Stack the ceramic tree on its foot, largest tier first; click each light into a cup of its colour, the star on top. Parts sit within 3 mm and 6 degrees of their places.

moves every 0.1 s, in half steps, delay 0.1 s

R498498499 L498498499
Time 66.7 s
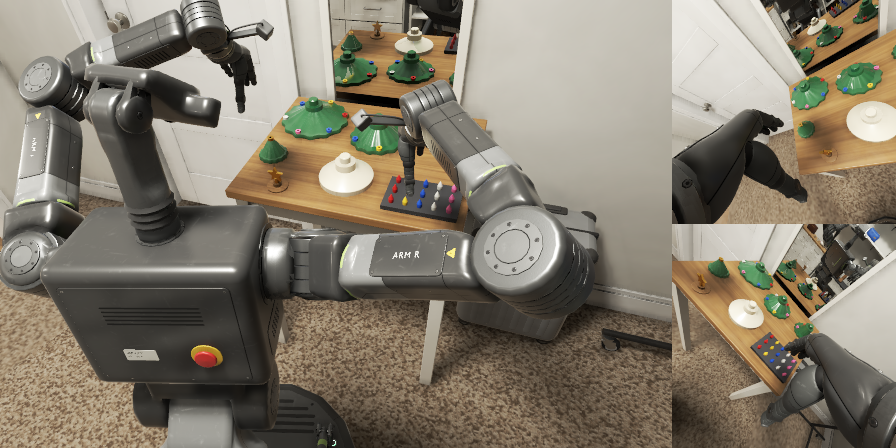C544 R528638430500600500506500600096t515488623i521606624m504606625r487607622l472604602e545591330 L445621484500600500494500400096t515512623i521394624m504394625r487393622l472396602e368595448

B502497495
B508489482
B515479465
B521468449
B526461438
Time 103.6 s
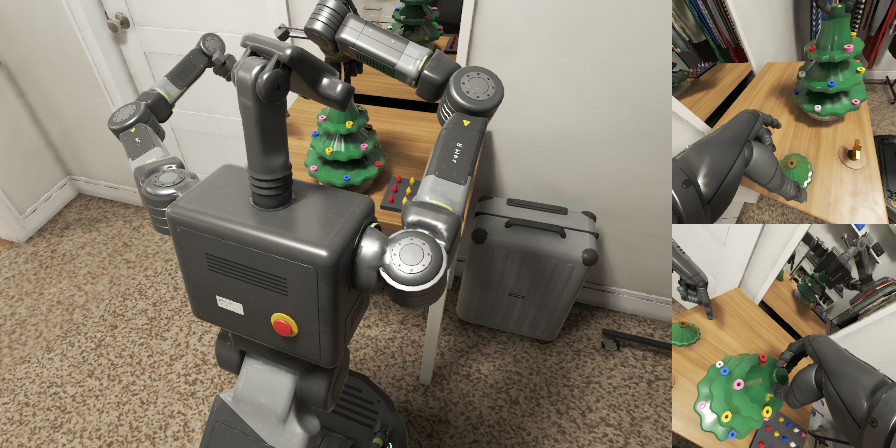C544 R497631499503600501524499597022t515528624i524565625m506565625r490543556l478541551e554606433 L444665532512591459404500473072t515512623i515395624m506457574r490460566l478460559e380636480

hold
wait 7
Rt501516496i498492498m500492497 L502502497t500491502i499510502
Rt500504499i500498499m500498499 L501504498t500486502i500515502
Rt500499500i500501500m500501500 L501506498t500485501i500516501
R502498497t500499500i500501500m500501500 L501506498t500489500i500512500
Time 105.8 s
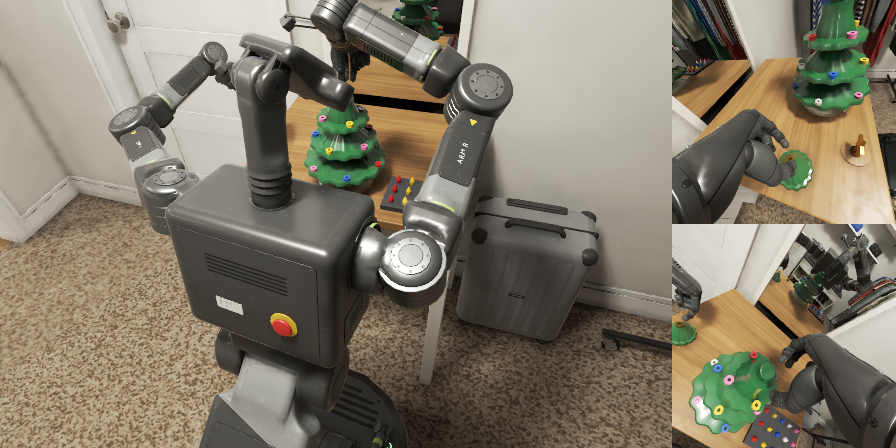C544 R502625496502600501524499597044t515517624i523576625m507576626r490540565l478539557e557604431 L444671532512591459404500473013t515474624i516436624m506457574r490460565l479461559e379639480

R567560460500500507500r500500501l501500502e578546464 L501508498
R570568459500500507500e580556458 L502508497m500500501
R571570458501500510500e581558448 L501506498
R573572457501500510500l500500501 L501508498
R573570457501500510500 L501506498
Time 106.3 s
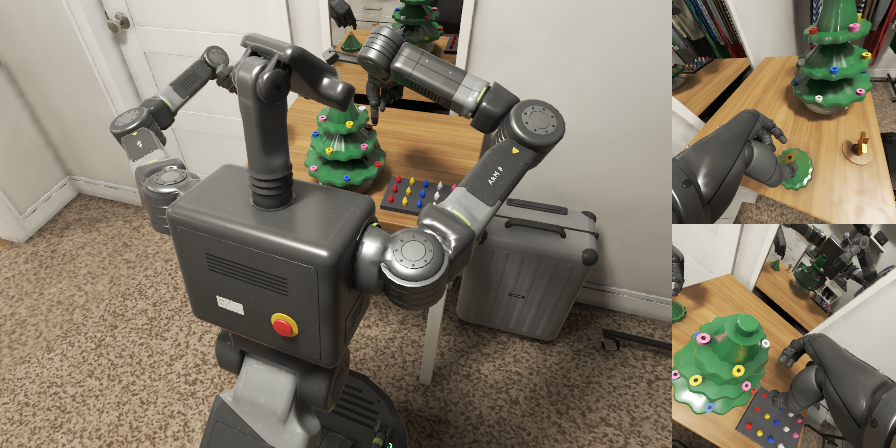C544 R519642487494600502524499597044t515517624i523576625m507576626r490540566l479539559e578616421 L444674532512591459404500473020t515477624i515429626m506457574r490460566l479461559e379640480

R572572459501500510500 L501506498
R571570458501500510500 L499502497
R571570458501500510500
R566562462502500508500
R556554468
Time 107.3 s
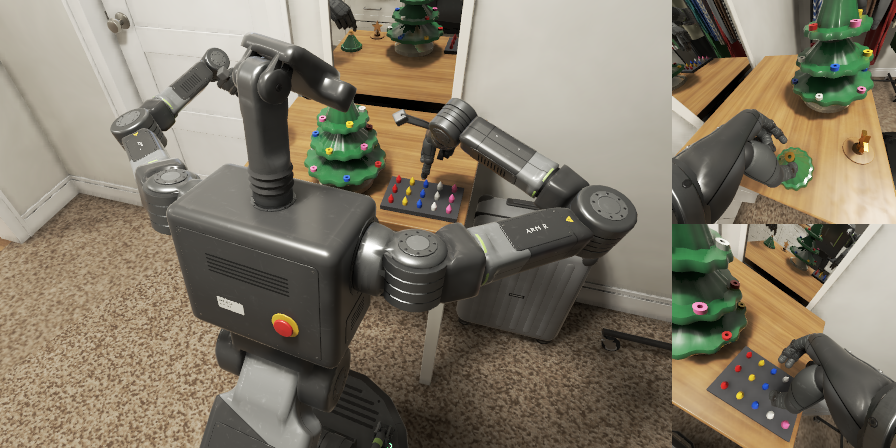C544 R545669472484599504524500597044t515517624i523576625m507576626r490540566l479539559e600638388 L444675532511591459404500473020t515477624i515429626m506457574r490460566l479461559e379640480

hold
hold
R501498498
R500498500 L502498497
hold
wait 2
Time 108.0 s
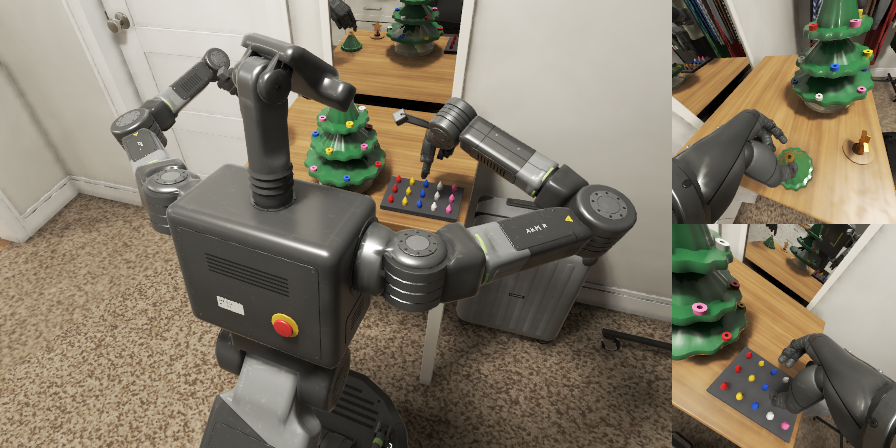C544 R545669473484599504524500597044t515517624i523576625m507576626r490540566l479539559e600638389 L444676532511591459404500473020t515477624i515429626m506457574r490460566l479461559e379640480

L500510496t500495500i500506500
L500522496
L499526497t500495500i500506500
L501516498t500496500i500506500
L501506498t500496500i500506500
Li500506500
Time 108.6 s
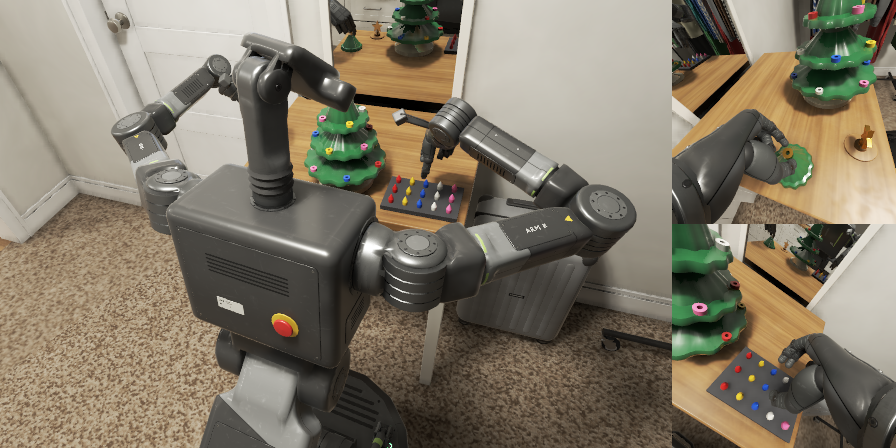C544 R545669473484599504524500597044t515517624i523576625m507576626r490540566l479539559e600638389 L444680532512591459404500473011t515472624i516435626m506457574r490460566l479461559e379642479

Lt499496500i500507500
Lt499500500i500502499
L499498497t500496499i501506498m500500499
L499498497t501491497i502509496m500500497r500500497l500500498
L499490497t502488496i502512496l501500497
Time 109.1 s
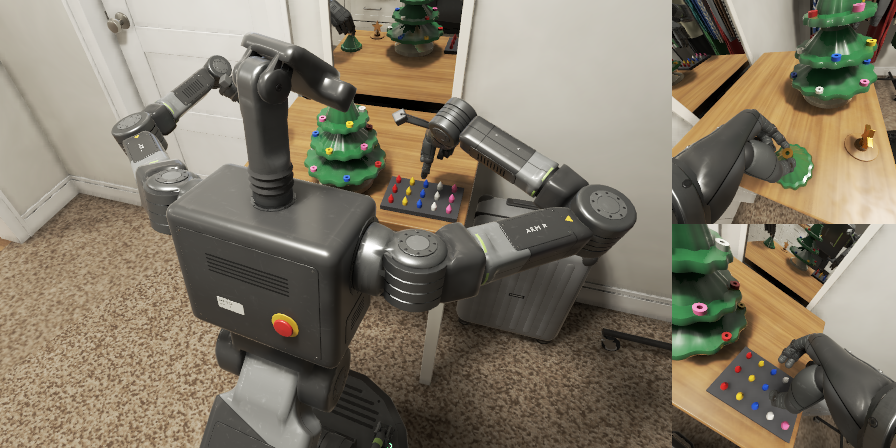C544 R545669473484599504524500597044t515517624i523576625m507576626r490540566l479539559e600638389 L444681532511591459404500473006t515470624i516441626m506456574r490460566l479461559e379642479

L501478498m500500497r500500497
L502462497t501489497m500500497r500500497l501499497
L503448495t500491498i501509497m500500497r500500497
L506428494t500492498m500500497l500500498
L511410493t501491497m500500497r500500497l500500498e508462507
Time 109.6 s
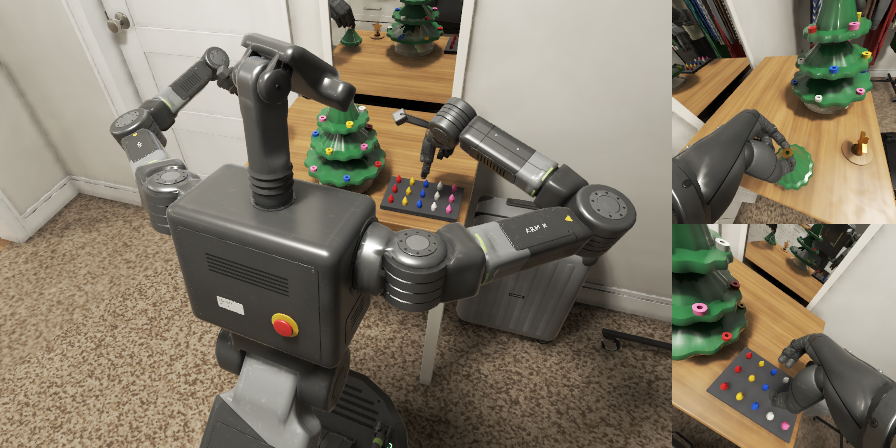C544 R545669473484599504524500597044t515517624i523576625m507576626r490540566l479539559e600638389 L444673531511591459404500473005t515469624i516442625m506456569r490460561l479460555e379640480

L520396489t501489497i502510497m500500497l500500498
L526390483i502511497m500500497r500499497l500499498
L535390479m500500497l500499498
L540394475m500500497
L549396471m500499498r500499499l500499499
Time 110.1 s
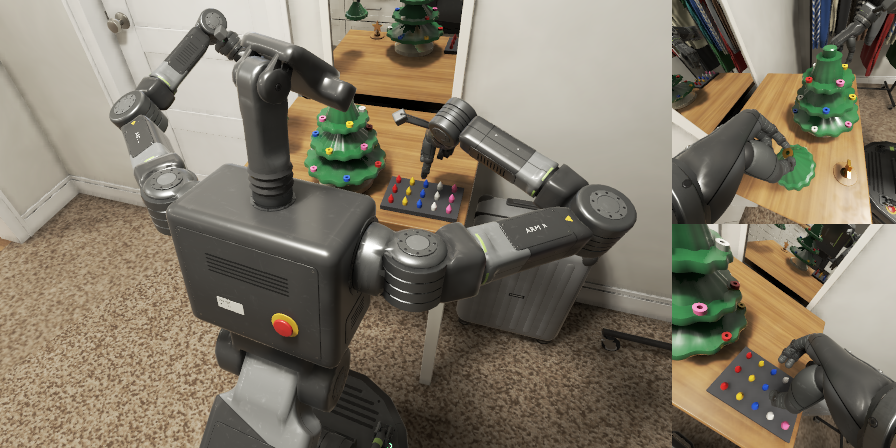C544 R545669473484599504524500597044t515517624i523576625m507576626r490540566l479539559e600638389 L451647528512591459404500473005t515469624i516442626m506456565r490459557l478459552e382631482

L553402468e534454513
Re500494500 L560406463
L566414457t501489497r499499499
L574424452
L580434449
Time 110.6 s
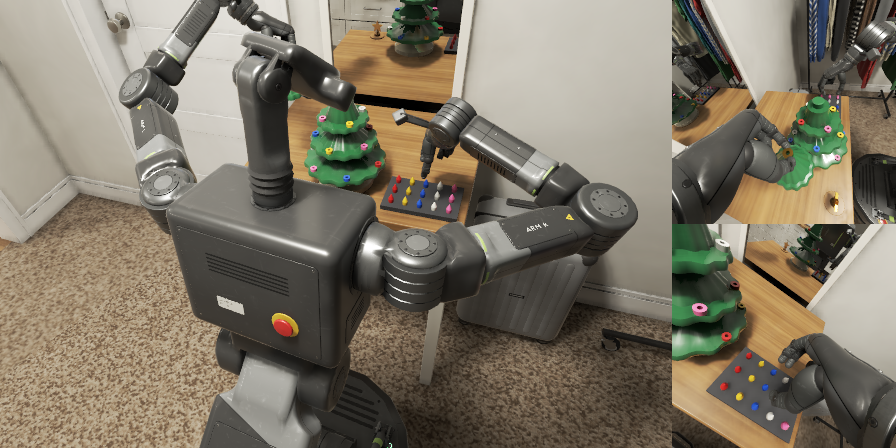C544 R545669473484599504524500597044t515517624i523576625m507576626r490540566l479539559e600637388 L466623519511591459404500473005t516469624i516442626m506455563r490458556l478458551e391620485

L587442446
L589452443
L585464445e544472504
Re503500499 L578472448
L563486458
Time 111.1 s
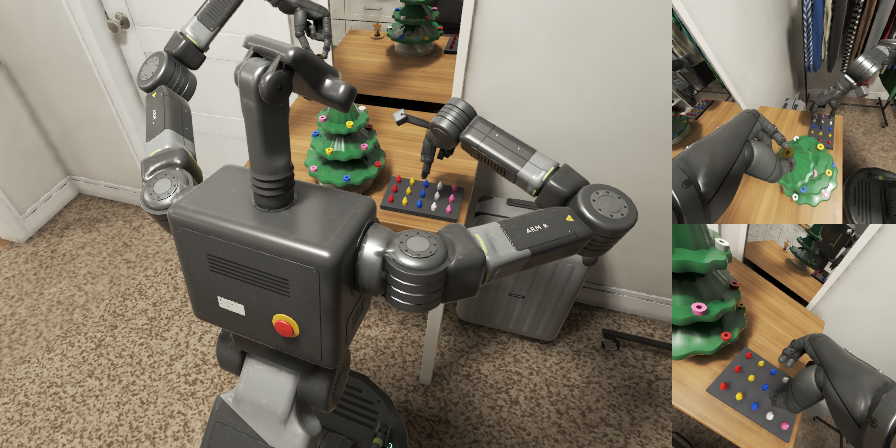C544 R545669473484599504524500597044t515517624i523576625m507576626r490540566l479539559e600638389 L488612506511591459404500473005t516469624i516442626m506455563r490458556l478458551e403612487

R498492499502500501500 L548492465
L528514479
L516516488
hold
hold
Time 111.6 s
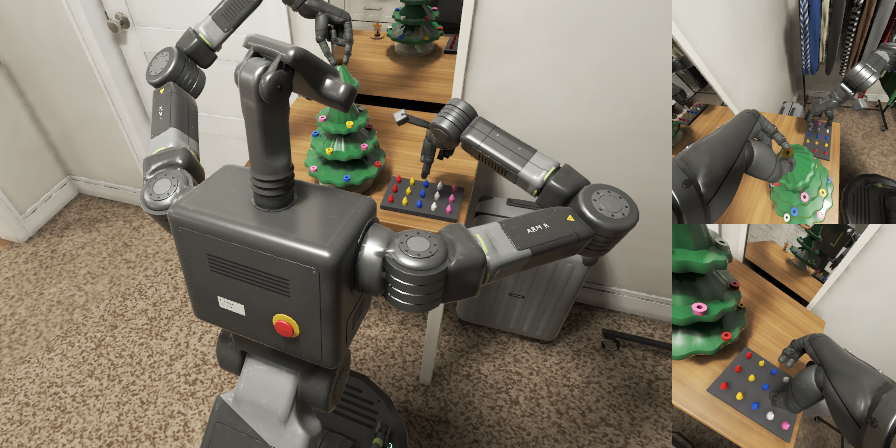C544 R545669473483598504524500597044t515517624i523576625m507576626r490540566l479539559e600637388 L498613500511591459404500473005t516469624i516442626m506455563r490458556l478458551e408611487

hold
hold
L498498499
hold
hold
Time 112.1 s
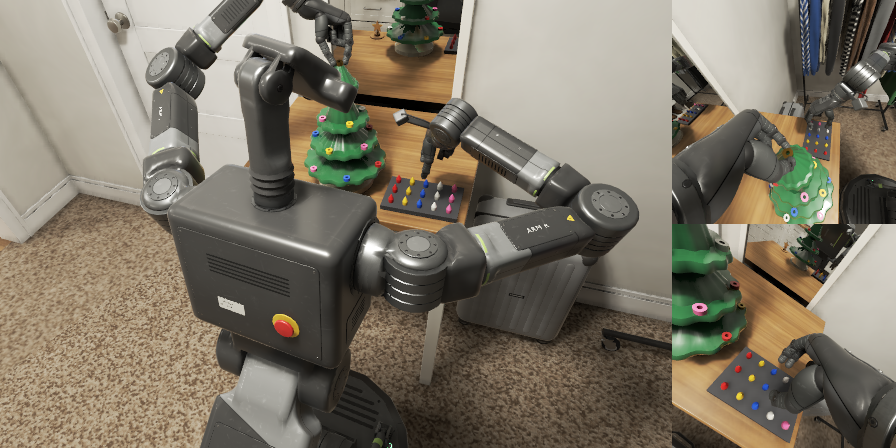C544 R545669473483598504524500597044t515517624i523576625m507576626r490540566l479539559e600637388 L497613500512591459404500473005t516469624i516442626m506455563r490458556l478458551e408611487

hold
hold
hold
hold
L497498498
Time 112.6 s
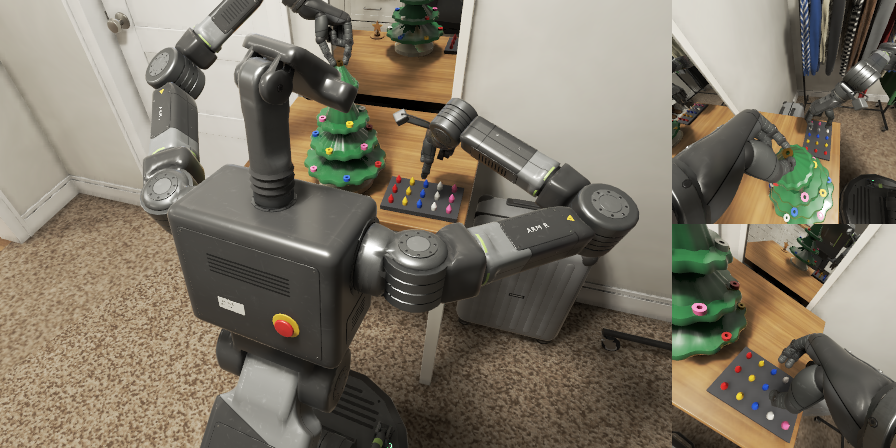C544 R545669473483598504524500597044t515517624i523576625m507576626r490540566l479539559e600637388 L497613500512591459404500473005t516469624i516442626m506455563r490458556l478458551e408611487

hold
hold
hold
L499498497504500498500
L499498497507500495500t502489497i501511496r500499500
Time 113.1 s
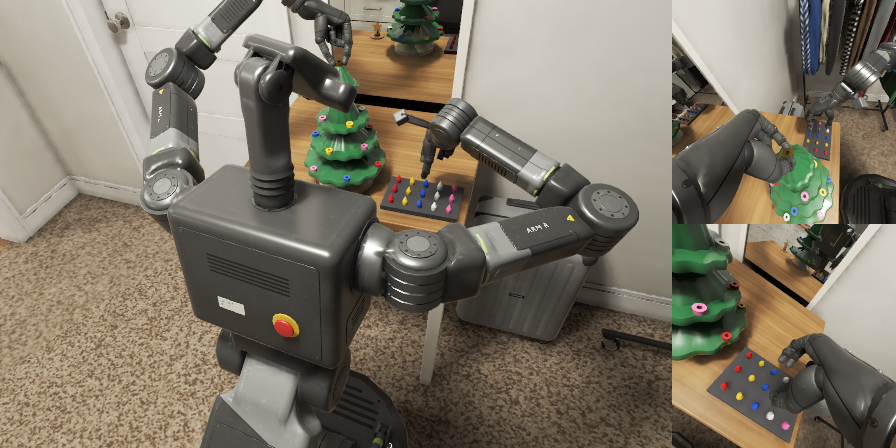C544 R545669473483598504524500597044t515517624i523576625m507576626r490540566l479539559e600637388 L497613500512591460404501473005t516469624i516442626m506455563r490458556l478458551e408611487

L499500497
L499502497504500498500
L498508499
L498512499
L497514498
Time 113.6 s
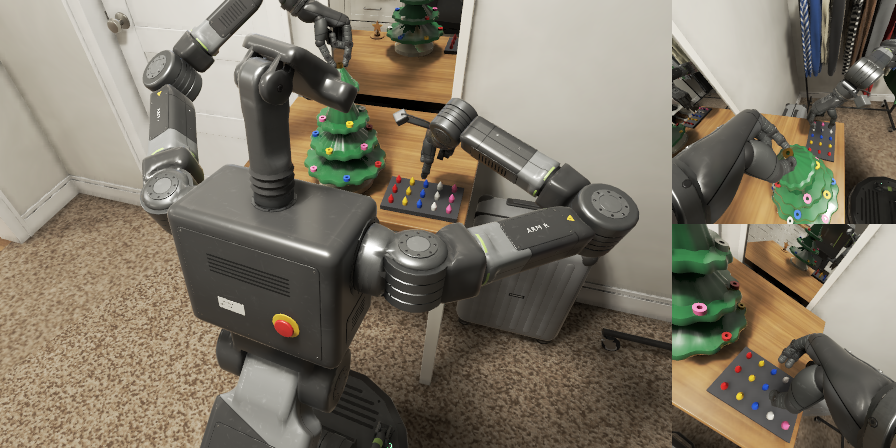C544 R545669473483598504524500597044t515517624i523576625m507576626r490540566l479539559e600637388 L497615500514592463404504473005t517469624i516442626m506455563r490457556l478458551e406612487

L498514496
L499514497
L499514497
L498510499
L498506499
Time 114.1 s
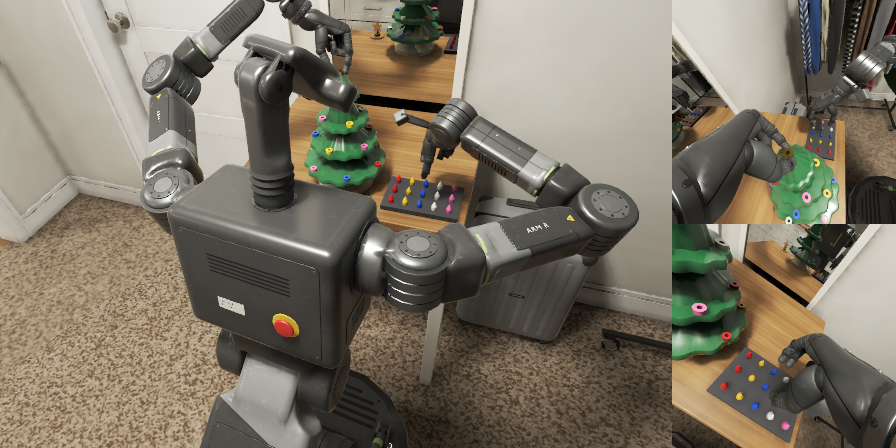C544 R545669473483598504524500597044t515517624i523576625m507576626r490540566l479539559e600637388 L497619500514592463404504473005t517469624i516442626m506455563r490457556l478458551e404615488

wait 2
Lt500491498i501508498
L499498497t500497499i500503499
Lt500501500i500499500
L499496497t500502500
L499488497t500502500i500498500
L499474497t500502500i500498500
L499460497t500505500i499493500m500500502r500501501l500501501
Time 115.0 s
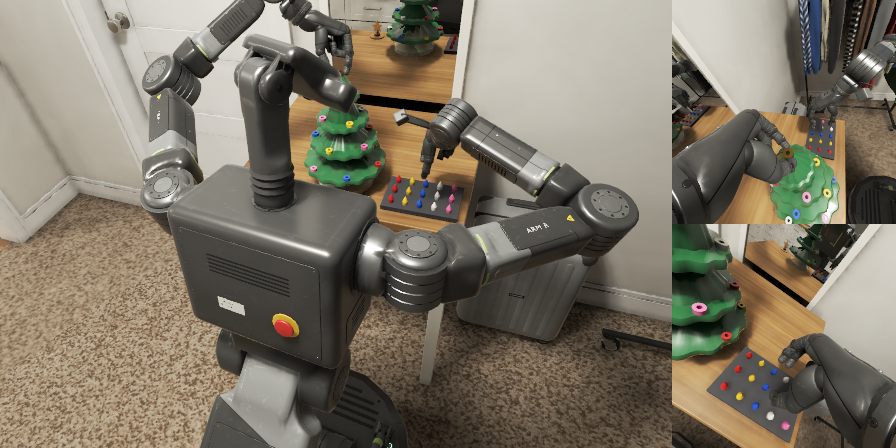C544 R545669473483598504524500597044t515517624i523576625m507576626r490540566l479539559e600637388 L497619500514592463404503473009t517471624i516440626m506455563r490457556l478458551e405615488

L499454497t499504500i499493500m500499504r500502504l500500503
L499456497t499502500m500501506r500501503l501502505
L499464497t499499500m500501503r500501507l500501503
L499478497t499499500m500502505r500501505l501502504
L498490499m500501505r500501505
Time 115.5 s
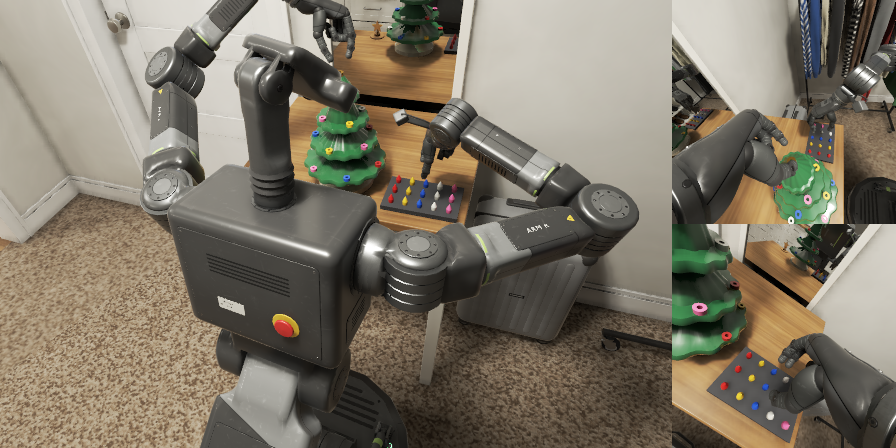C544 R545669473483598504524500597044t515517624i523576625m507576626r490540566l479539559e600637388 L497609500514592463404504473016t516475624i515432626m506456568r490459561l478460555e408610487

Lm500500505r500500502l501501503
Lm500500502r500500502
Li500499500m500500501
Lt515495500i500493501m499500505r500500502l500500501
Lt539475492i501463496m498490532r500502514l500501506
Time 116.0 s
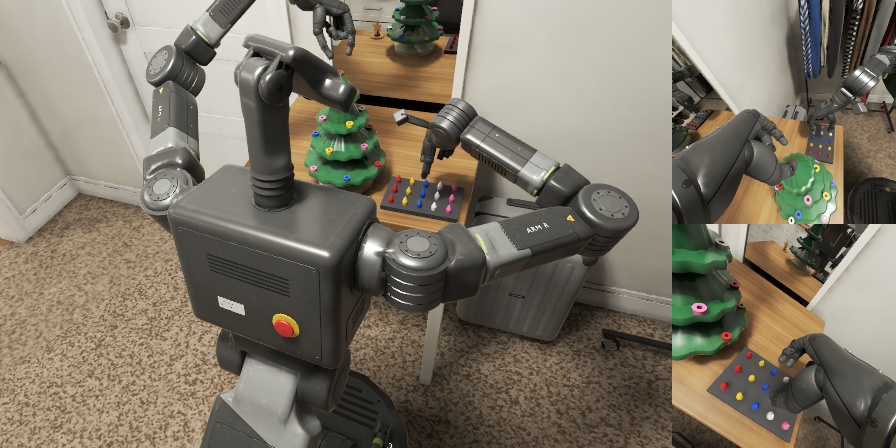C544 R545669473483598504524500597044t515517624i523576625m507576626r490540566l479539559e600637388 L497608500514592463404504473015t516474624i515432626m507457573r490460566l479461559e409609487

Lt550456477i504442485m496447552r497477546l496492530
Lt536442461i510438473m497403531r492426548l487458544
Lt503442455i509462477m500402496r493396514l478424524
Lt489462470i508482484l483429500
Lt491484487i503497497m502488492r500471486l493463489
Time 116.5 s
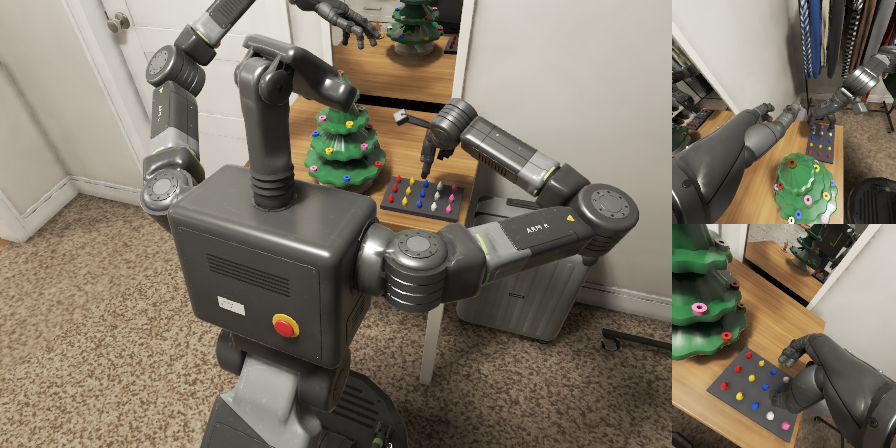C544 R545669473483598504524500597044t515517624i523576625m507576626r490540566l479539559e600637388 L497608500514592463404504473032t567407582i524362602m503358613r483376614l461406604e409609487

Lt497500501i499507507m500507505r500497497l499490493
Lt498514510i491539526m499546520r501526515l500504503
Lt488528513i490570527m500587499r504568511l507534512
Lt477540508i495580515m502588467r507592477l516569495
Lt468542496i499553502m503557452r506569451l517568465
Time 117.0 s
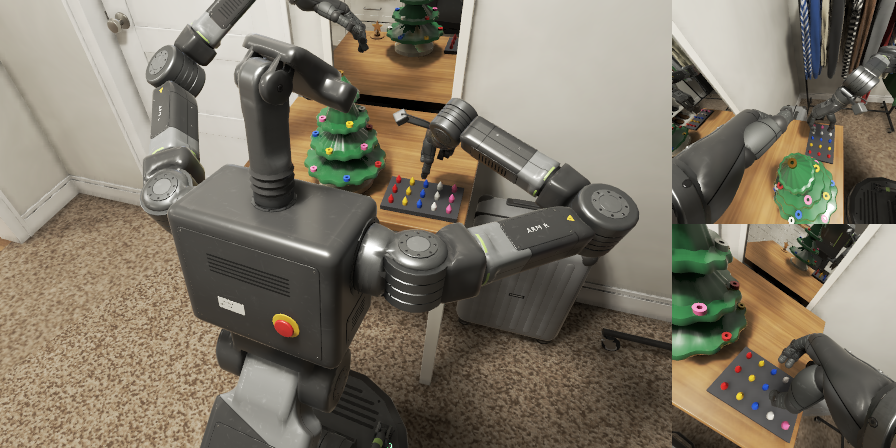C544 R545669473483598504524500597044t515517624i523576625m507576626r490540566l479539559e600637388 L497608500514592463404504473000t552417588i516410628m504422621r485410620l463406603e409609487

Lt476530492i501523497m502518467r504530455l507540456
Lt484518494i500509498r501505480l504510474
Lt493507498m500501494r500501493l504500494
Lt498502499r500500496l501499497
Rt500497501i499504501m499496498 Lt498502499i500502499m500500497
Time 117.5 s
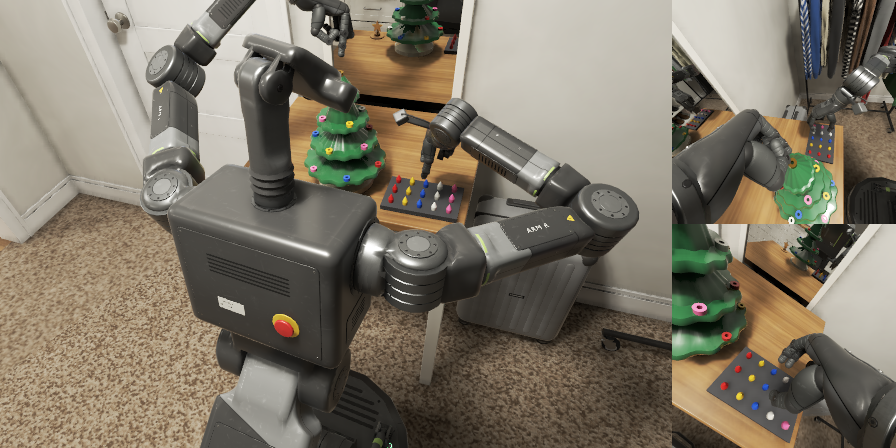C544 R545669473483598504524500597044t515517624i523576625m507576626r490540566l479539559e600637388 L497608500514592463404504473000t522455582i517451625m506456576r490460568l477462563e409609487

Rt500488502i497514502m498482487
Rt500479500i495523500m499470468 Lt499501499
Rt500476498i494524498m500474458 Li500502500
Rt501482497i495515497m501486467
Rm501497484
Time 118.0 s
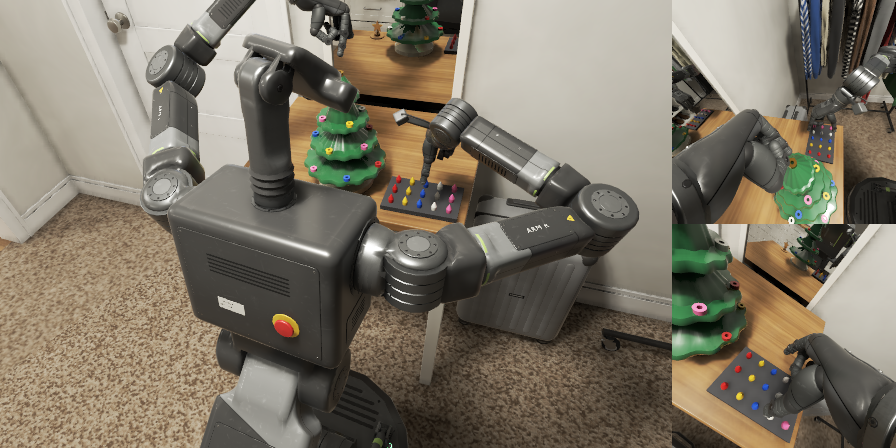C544 R545669473483598504524500597068t515491624i517604624m505544583r490540566l479539559e600637388 L497608500514592463404504473000t521456580i517453624m506456574r490460566l478461560e409609487

Rm501499493 Li500499500
Rt500499500m500500495
Rt499507501i499498500 L498500499501498498500
R504500500t499511501i499493501 L495504497505494487500i500501500
R510502503t500514501i500488501 L490510497509490477500i500502500
